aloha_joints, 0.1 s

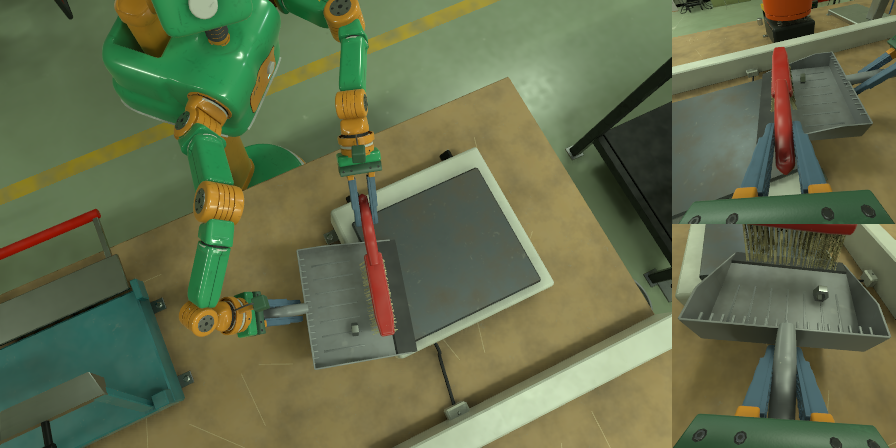R joints 129 36 112 66 -102 -90 58, 374 -444 973, 60 35 -72, 49 -87 0, 22. L joints 107 -10 -90 62 -90 41 19, 449 -228 1054, 41 -71 -57, -87 -50 0, 22. Torso joints 742. Camera 485 -509 2048, -9 24 -97, 94 34 0
[1.862, -0.171, -1.572, 1.086, -1.571, 0.721, 0.334, 0.27, 2.257, 0.633, 1.951, 1.149, -1.781, -1.573, 1.007, 0.27, 0.742]

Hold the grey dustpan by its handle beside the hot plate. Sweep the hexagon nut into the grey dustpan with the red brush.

[1.862, -0.158, -1.570, 1.069, -1.570, 0.720, 0.317, 0.00, 2.294, 0.619, 1.902, 1.172, -1.789, -1.588, 1.021, 0.01, 0.743]
